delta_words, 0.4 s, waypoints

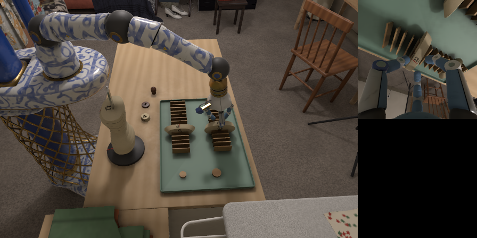R 161 715 626, 15 99 1, -5 0 100, 38, tips 0 -27 146, 24 13 146, -23 13 147. Base. Camera 803, 0 75 66, 100 0 0

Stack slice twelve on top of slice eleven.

R left 1 down 22 tipaway 0 open 1t500500500i501500500m500500500 B500500500
